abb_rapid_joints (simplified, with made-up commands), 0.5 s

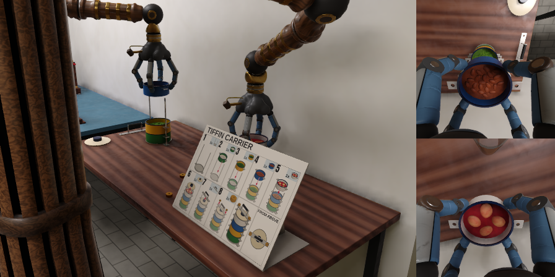R joints 42 79 -119 94 75 -62 48, 657 -217 104, 0 0 -100, 98 19 0, 102, tips 0 -59 178, 61 0 179, 0 62 179, -61 0 178. L joints 52 76 -98 104 74 -86 -10, 666 253 250, 1 1 -100, -45 89 0, 102, tips 0 59 178, 62 0 178, 0 -62 179, -60 -1 178. Torso joints 403. Base. Camera -524 -821 581, 78 53 -34, 56 -83 0
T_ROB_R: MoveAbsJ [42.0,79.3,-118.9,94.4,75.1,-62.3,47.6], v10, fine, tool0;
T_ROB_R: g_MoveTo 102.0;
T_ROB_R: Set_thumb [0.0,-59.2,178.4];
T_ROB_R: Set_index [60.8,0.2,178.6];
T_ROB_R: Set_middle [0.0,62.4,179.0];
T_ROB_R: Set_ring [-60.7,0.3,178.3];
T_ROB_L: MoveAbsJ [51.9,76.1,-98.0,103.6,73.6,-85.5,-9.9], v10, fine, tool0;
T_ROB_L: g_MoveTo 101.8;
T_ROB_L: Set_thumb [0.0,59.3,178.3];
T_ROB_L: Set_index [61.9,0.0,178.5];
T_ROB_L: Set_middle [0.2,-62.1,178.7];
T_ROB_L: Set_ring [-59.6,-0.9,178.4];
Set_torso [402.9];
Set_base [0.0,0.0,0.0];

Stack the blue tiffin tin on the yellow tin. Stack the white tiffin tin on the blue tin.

T_ROB_R: MoveAbsJ [42.1,79.5,-118.8,94.7,75.2,-62.4,47.7], v10, fine, tool0;
T_ROB_R: g_MoveTo 87.1;
T_ROB_R: Set_thumb [0.0,-29.1,168.2];
T_ROB_R: Set_index [16.8,1.2,162.6];
T_ROB_R: Set_middle [0.0,16.4,162.1];
T_ROB_R: Set_ring [-16.7,2.3,162.3];
T_ROB_L: MoveAbsJ [51.7,74.1,-100.4,102.0,71.2,-83.3,-10.3], v80, fine, tool0;
T_ROB_L: g_MoveTo 86.8;
T_ROB_L: Set_thumb [0.0,29.5,168.4];
T_ROB_L: Set_index [15.9,-2.9,161.4];
T_ROB_L: Set_middle [2.8,-16.0,161.7];
T_ROB_L: Set_ring [-16.8,-1.5,162.4];
Set_torso [402.0];
